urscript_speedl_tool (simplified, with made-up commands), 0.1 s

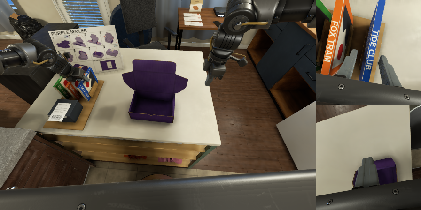R 228 429 425, 0 100 0, -12 0 -99, 0. L -446 550 569, 3 90 42, 100 0 -8, 44. Base. Camera 680, 0 82 57, 100 0 0

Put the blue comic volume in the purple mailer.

right: speedl(in_tool([0.000, 0.000, 0.000, 0.00, 0.00, 0.00]), a=5)
right: rq_move(255)
left: speedl(in_tool([0.000, 0.000, 0.000, 0.00, 0.00, 0.00]), a=5)
left: rq_move(246)
set_base([0.000, 0.000, 0.00])
